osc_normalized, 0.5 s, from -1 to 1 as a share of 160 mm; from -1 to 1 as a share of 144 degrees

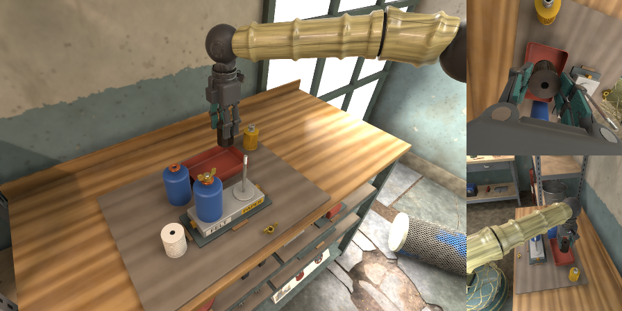R 838 69 166, -1 0 -100, -96 -26 1, 50. Camera 247 270 593, 71 -27 -65, -35 -94 1

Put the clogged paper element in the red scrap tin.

[-0.006, -0.006, -0.405, 0.000, 0.000, 0.000, 0.18]
